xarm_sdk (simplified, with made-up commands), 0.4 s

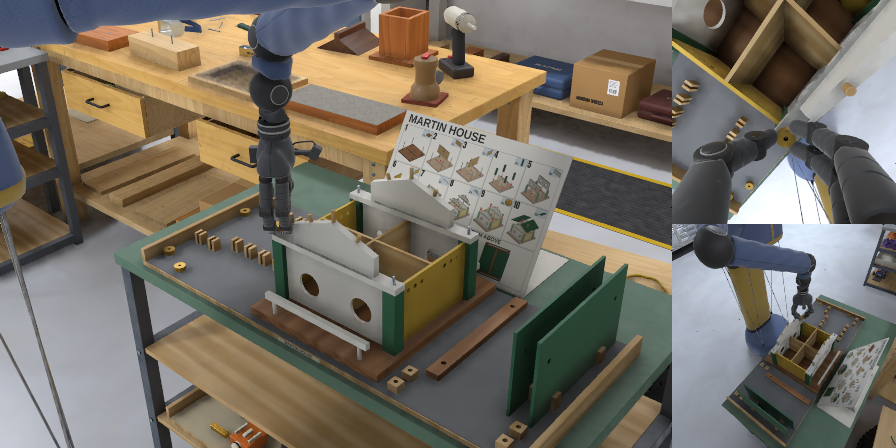R 616 -197 202, 0 -1 -100, -77 -64 1, 14, tips 0 -20 176, 15 16 178, -15 18 178. Base. Camera -241 -1312 968, 58 65 -49, 73 -68 -3
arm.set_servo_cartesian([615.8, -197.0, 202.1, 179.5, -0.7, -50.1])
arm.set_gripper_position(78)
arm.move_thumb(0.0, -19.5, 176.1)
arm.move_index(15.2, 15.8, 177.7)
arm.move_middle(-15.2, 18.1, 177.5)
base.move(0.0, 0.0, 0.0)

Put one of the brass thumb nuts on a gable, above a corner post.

arm.set_servo_cartesian([615.3, -198.4, 196.1, 179.4, -2.1, -70.2])
arm.set_gripper_position(0)
arm.move_thumb(0.0, -9.2, 172.0)
arm.move_index(15.2, 9.6, 175.5)
arm.move_middle(-15.2, 10.2, 174.6)
